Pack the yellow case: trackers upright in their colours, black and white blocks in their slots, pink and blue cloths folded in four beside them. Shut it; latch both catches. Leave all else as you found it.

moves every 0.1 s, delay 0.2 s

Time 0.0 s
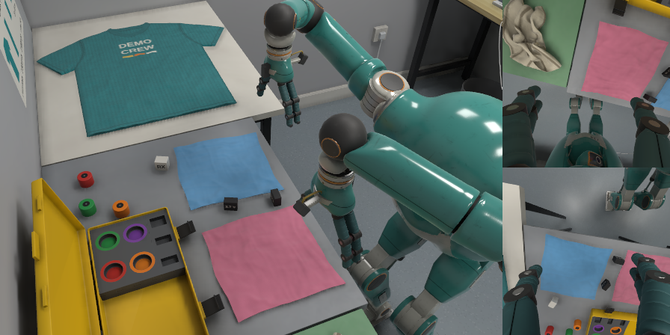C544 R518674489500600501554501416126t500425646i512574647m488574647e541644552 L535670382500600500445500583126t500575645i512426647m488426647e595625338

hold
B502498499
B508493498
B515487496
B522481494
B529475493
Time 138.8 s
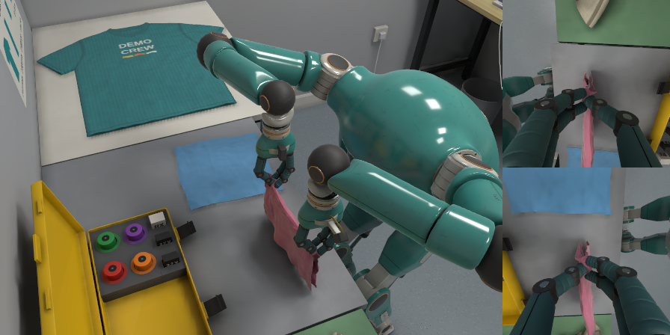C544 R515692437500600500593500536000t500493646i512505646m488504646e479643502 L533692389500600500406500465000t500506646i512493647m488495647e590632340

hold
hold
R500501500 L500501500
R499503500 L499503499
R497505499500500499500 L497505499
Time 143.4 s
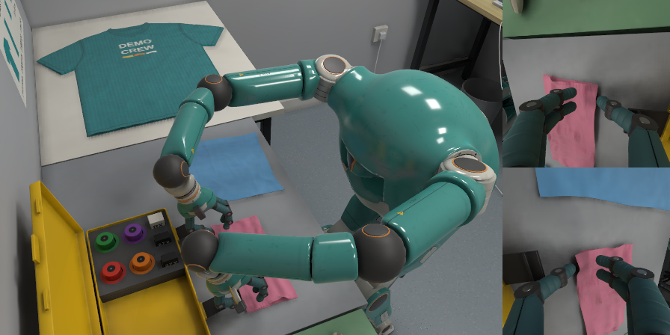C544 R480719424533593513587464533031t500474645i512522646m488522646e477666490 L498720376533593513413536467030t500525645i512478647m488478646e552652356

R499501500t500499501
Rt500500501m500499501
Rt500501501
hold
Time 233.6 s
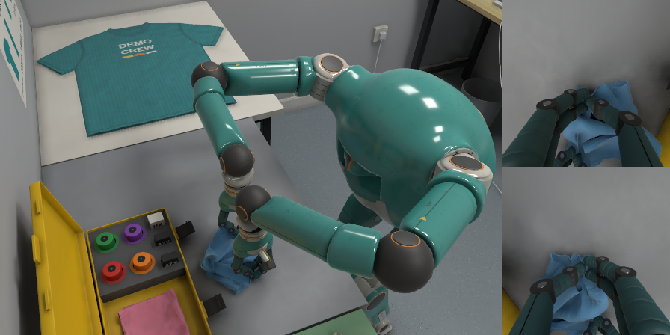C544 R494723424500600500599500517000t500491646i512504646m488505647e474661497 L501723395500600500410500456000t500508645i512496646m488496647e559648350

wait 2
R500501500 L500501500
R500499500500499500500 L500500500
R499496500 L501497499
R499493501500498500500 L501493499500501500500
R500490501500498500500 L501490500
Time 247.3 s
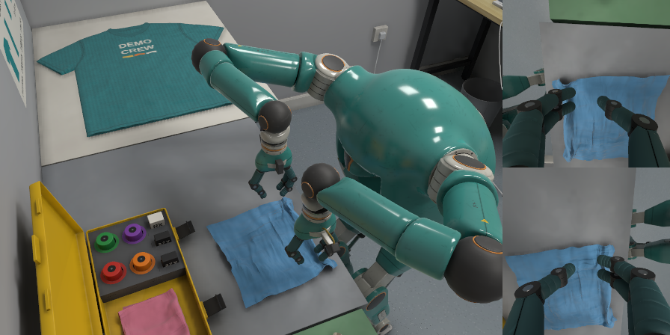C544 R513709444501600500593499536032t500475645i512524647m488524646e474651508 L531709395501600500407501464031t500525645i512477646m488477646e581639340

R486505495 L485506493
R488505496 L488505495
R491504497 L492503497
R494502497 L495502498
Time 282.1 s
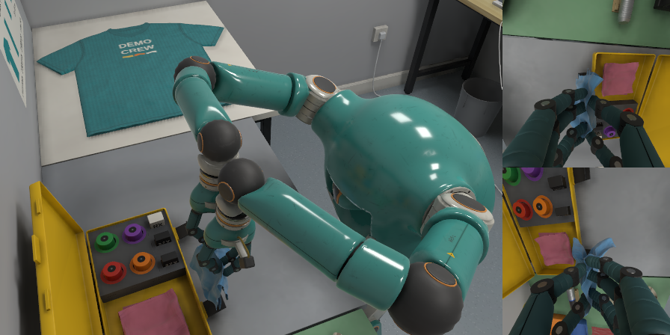C544 R481681385488599488593515534000t500493645i512507644m488505647e470638464 L486681371483599501408485463000t500510646i512494647m488496647e556631324

hold
hold
hold
hold
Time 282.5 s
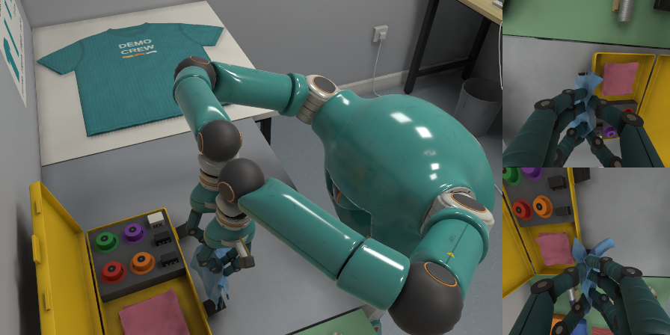C544 R481681385488599488593515534000t500493645i512507644m488505647e470638464 L486681371483599501408485463000t500510646i512494647m488496647e556631324

hold
hold
hold
hold
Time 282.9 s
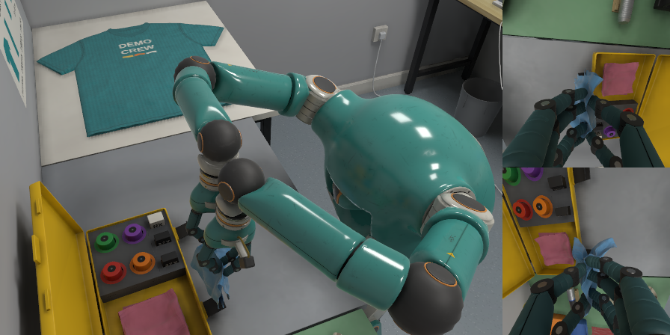C544 R481681385488599488593515534000t500493645i512507644m488505647e470638464 L486681371483599501408485463000t500510646i512494647m488496647e556631324

hold
hold
hold
hold
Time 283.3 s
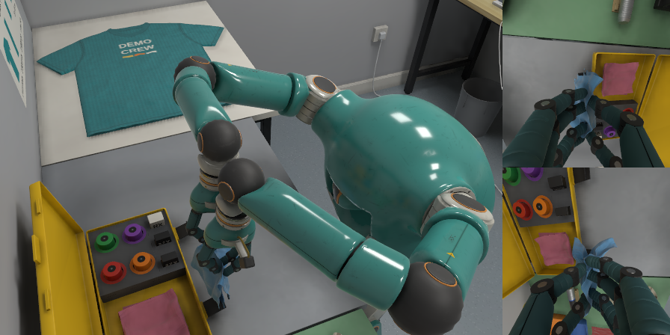C544 R481681385488599488593515534000t500493645i512507644m488505647e470638464 L486681371483599501408485463000t500510646i512494647m488496647e556631324

hold
hold
hold
hold
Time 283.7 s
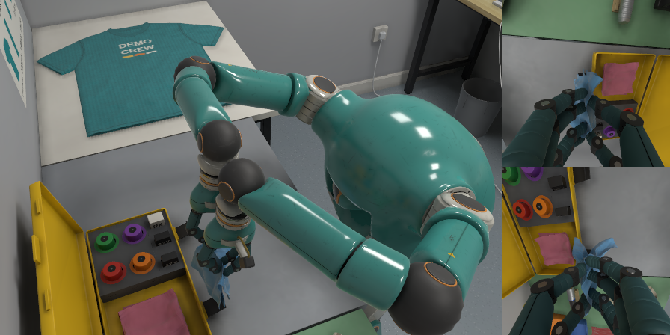C544 R481681385488599488593515534000t500493645i512507644m488505647e470638464 L486681371483599501408485463000t500510646i512494647m488496647e556631324

hold
hold
hold
hold
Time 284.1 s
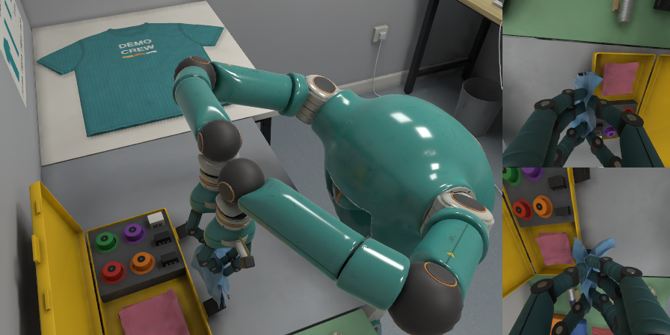C544 R481681385488599488593515534000t500493645i512507644m488505647e470638464 L486681371483599501408485463000t500510646i512494647m488496647e556631324

hold
hold
hold
hold
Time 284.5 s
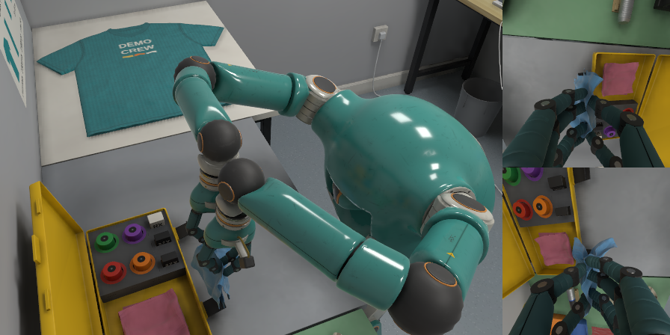C544 R481681385488599488593515534000t500493645i512507644m488505647e470638464 L486681371483599501408485463000t500510646i512494647m488496647e556631324

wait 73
R497500499500500501500 L497500499500500501500
R492499497499500502500 L493500497
R486499495499500503500 L487499494499499502500
R481499493498500504500 L481499492498499503500
R476499490498500506500 L476499490498499504500
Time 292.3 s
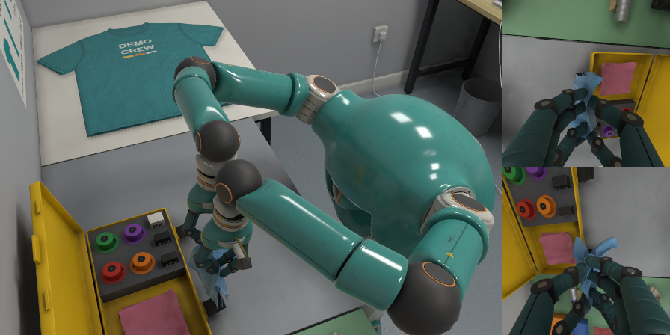C544 R478681384486598487592518534000t500493645i512507644m488505647e470638464 L483681369481598501409483463000t500510646i512494647m488496647e554632325

R472499489498500507500 L473498488498499505500
R472499489497499507500 L473498488498499505500
R472499489497499507500 L473499488498499505500
R472500489497500507500 L473500488498499505500
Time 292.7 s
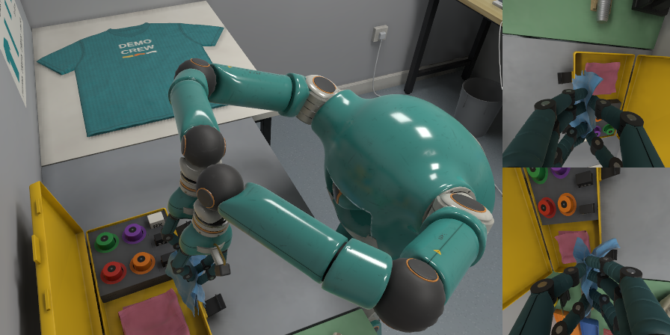C544 R467680379477596483590528534000t500493645i512507644m488505647e470639462 L472680365475597498411476462000t500510646i512494647m488496647e550633327

R473501490497500507500 L474501488498499505500
R474503491497501507500 L475503489498499505500
R475505491497501507500 L476504489498499505500
R475506490497500507500 L476505489498500504500
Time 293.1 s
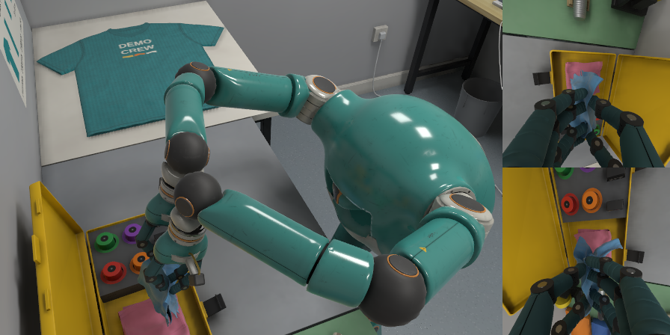C544 R455680374467592479587538533000t500493645i512507644m488505647e470640460 L460680360468595495413469462000t500510646i512494647m488496647e545635330

R476506491498501507500 L477506488498500504500e490505507
R478507492498501506500 L479507490498499504500e492503507
R480507493497500505500 L481507491498499503500
R483508494498500505500 L484508492499499503500
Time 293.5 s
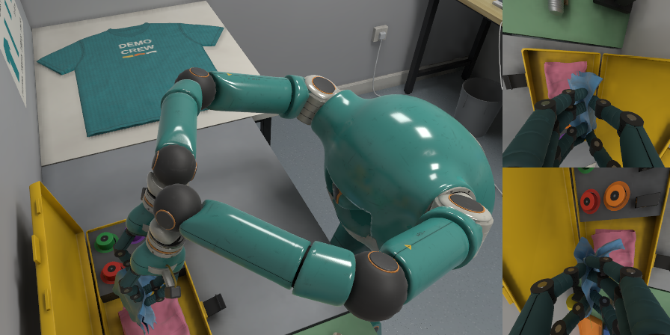C544 R444683370459588476583547531000t500493645i512507644m488505647e470643458 L449683356463593492415463462000t500510646i512494647m488496647e541637334

R485510495499500504500 L486510493499499503500
R488511496499500503500 L489510493499499502500
R489511497498500503500 L490510495499498501500
R489510497498499503500 L491510496499498501500
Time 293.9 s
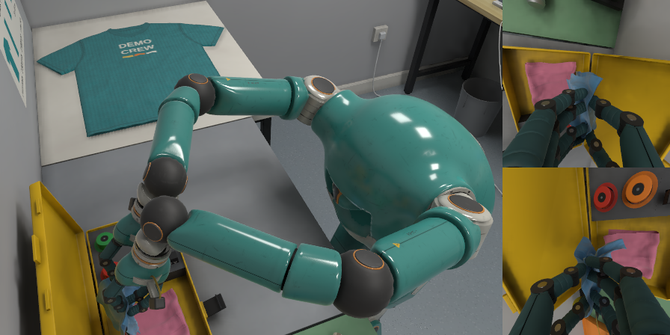C544 R438687367454585474580552530000t500493645i512507644m488505647e469646457 L443687353460591491417460462000t500510646i512494647m488496647e538641336

R491508498 L493509496
R494506498499500501500 L496506496
R496504499 L497503497500500501500
hold
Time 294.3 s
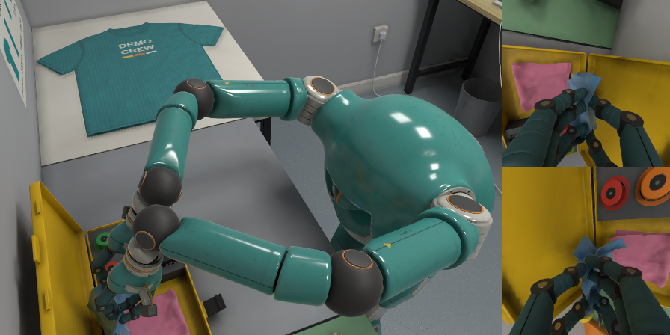C544 R434690365452583472578555530000t500493645i512507644m488505647e468648457 L439690352459591489418459461000t500510646i512494647m488496647e535643337

L500501499
hold
hold
hold
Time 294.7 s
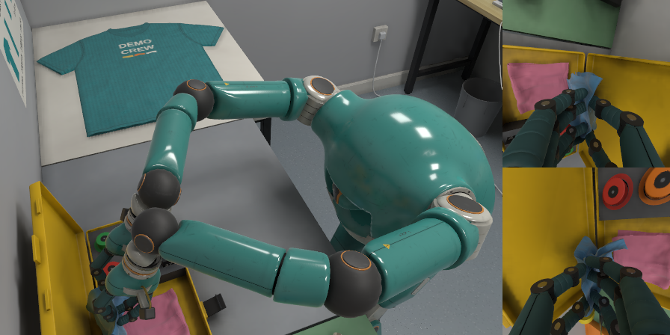C544 R434691365452583472578556530000t500493645i512507644m488505647e468648457 L439691351458590490418458461000t500510646i512494647m488496647e535643337

hold
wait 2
R499501501500500501500 L500501499500498500500
R497502500500499501500 L499502498
R495503500500498501500 L498503498500497500500
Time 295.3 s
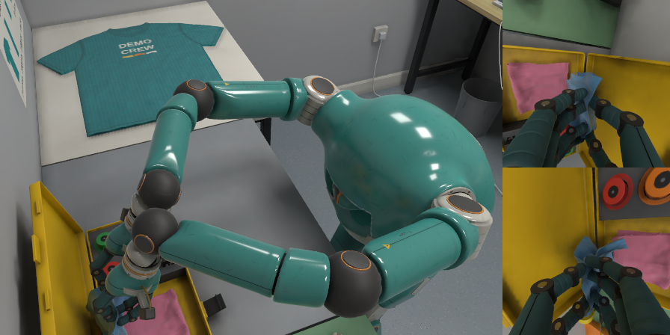C544 R434691365451583472577556530000t500493645i512507644m488505647e468649457 L439691351458590489418458461000t500510646i512494647m488496647e535643337

R494504499499497502500 L497505497500496500500
R494506499499497502500 L496507497499495500500
R494507499499497502500 L497508498499495500500
R495507500499497501500 L499508498
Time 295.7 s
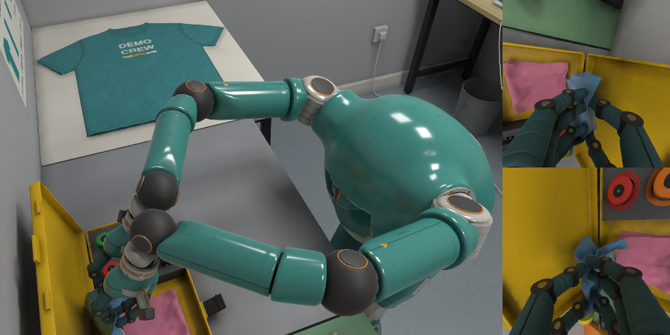C544 R432692364450581469575558532000t500493645i512507644m488505647e468650458 L437692351459590487420458457000t500510646i512494647m488496647e534644339

R497507500e499500504 L501508499
R500507501500499500500 L504508500
R503506502500500499500 L508507501
R506507504501501498500 L510505502501501499500
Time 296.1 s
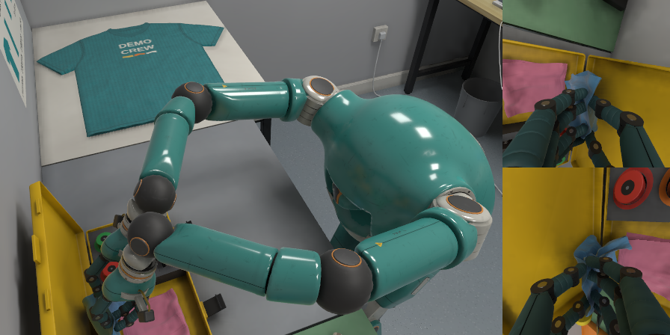C544 R430695364451580466573559535000t500493645i512507644m488505647e467651459 L437696351459590486422457455000t500510646i512494647m488496647e533645339

R508505505501502498500 L512504503
R510503506501502498500 L514504504500501500500
R511502507501502498500 L514503504500502500500
R512503507501502498500 L514504504500502499500
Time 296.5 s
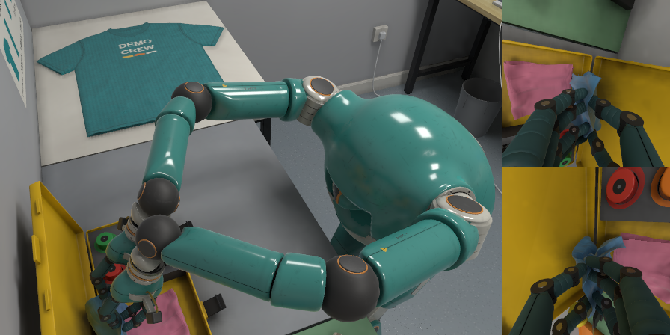C544 R433698365452582468574557535000t500493645i512507644m488506647e467651459 L441698352459590487421458455000t500510646i512494647m488496647e536645335

R512504506501503497500 L515505505500502499500
R512504506502502497500 L515506504
R513505507502502497500 L515507504501501498500
R513505507501502497500 L515508504501502498500
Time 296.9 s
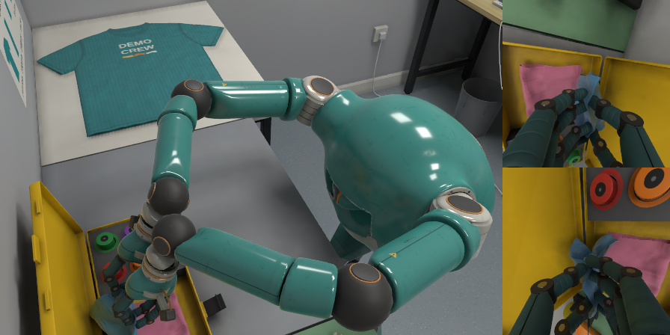C544 R439699367454584470577554534000t500493645i512507644m488506647e467651460 L446700355459590488420458458000t500510646i512494647m488496647e540644331

R512506507501502496500 L514508505
R512507507502502496500 L514509505500501499500
R512508506502502496500 L514510504501501498500
R512508506502502496500 L513510503501502498500
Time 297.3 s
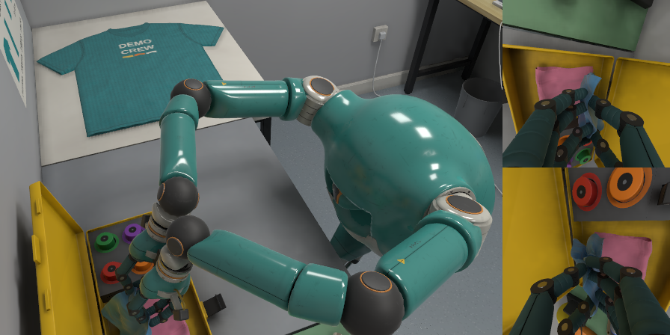C544 R444701370457586473580550534000t500493645i512507644m488506647e466651461 L452703357460591489418459460000t500510646i512494647m488496647e542644328

R512508506502502497500 L513511503
R511509506501502497500 L512512503500501499500e505498496
R510510505501502496500 L511513503500501498500e504501496
R509510505501501496500 L510512504501501498500e503503496
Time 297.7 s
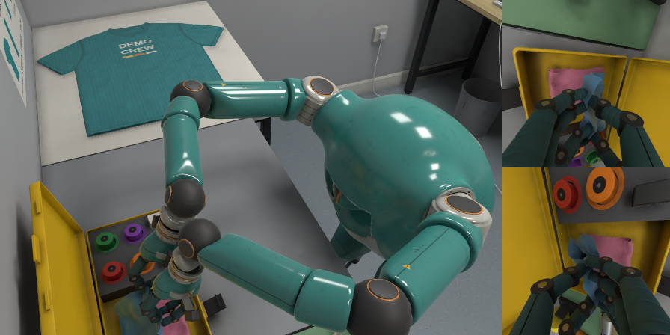C544 R450705372461589476583545533000t500493645i512507644m488506647e466652461 L457707359461592491417461461000t500510646i512494647m488496647e545645326

R510511505502501497500 L510514503
R509511505502501497500 L510513502
R509512504501501497500 L509513502500500498500
R507512504501501497500 L507511501
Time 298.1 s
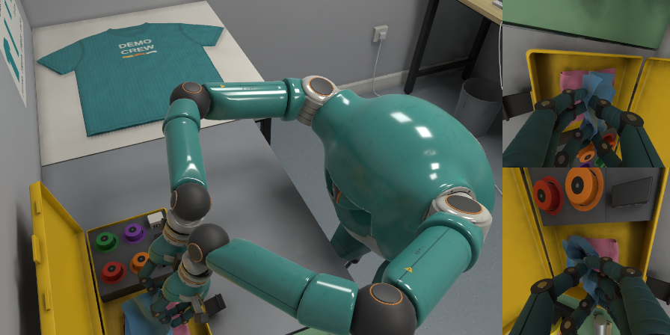C544 R454710374465591478585541533000t500493645i512507644m488506647e466654462 L461712361462592492416462462000t500510646i512494647m488496647e545646324

R506512504 L506510501
R506511503501500498500 L505508501501500499500
R505509503 L503505501
R504506502500500498500 L502502500
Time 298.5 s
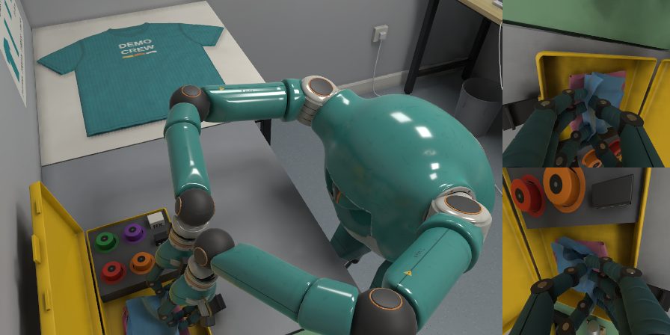C544 R457715375468592480587538533000t500493645i512507644m488506647e465656462 L463716361464593492415463462000t500510646i512494647m488496647e546648324

R502504502
R501502501
hold
hold
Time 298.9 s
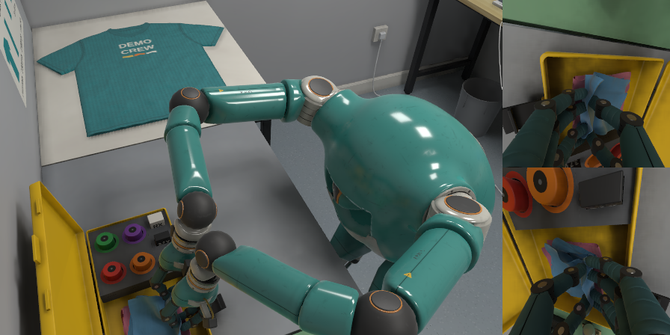C544 R458717376469593480587536533000t500493645i512507644m488506647e465657462 L464717361464593493415464462000t500510646i512494647m488496647e546648324

R500500501501500499500t500516491i500492496m500484492 L500500500500500499500t500481490i500514493m500516492
R501500501501500498500t500505496i500499499m500496496 L500499500501500497500t500492495i500504497m500504496
R501499500502500496500t500492500i500508502m500509499 L501498500502500496500t500505499i500492499m500490499
R501498500502500494500t500487501i500511502m500513500 L501498500502500495500t500510500i500487500m500486499
R501498500502500494500t500486502i500512502m500514501 L501499500502500494500t500511501i500486501m500485500
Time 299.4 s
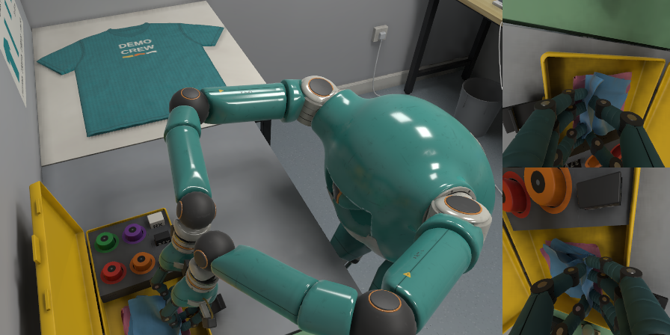C544 R459717376471594481588534534000t500493644i512508644m488506646e465657462 L464717361467594494414467462000t500511645i512493646m488494647e545648324

R501498501502499495500t500492501i500506501m500508501 L501499501503501494500t500507501i500492501m500491501
R501499500502499496500t500498500m500503500 L501499501502501496500t500502500m500497500
R500499500502500497500 L501499501501501497500
Li500501500m500501500
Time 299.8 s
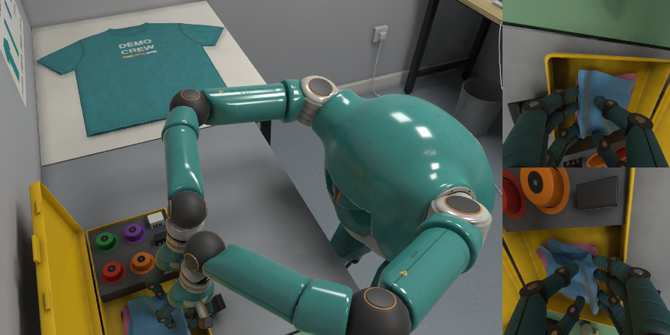C544 R459716376480597484590525535023t500479645i512519647m488519647e465658461 L464716361475597497411476461023t500521646i512481647m488480646e543649325

hold
hold
hold
R501499500 L500499500
R501498500500500499500 L501497500i500499500
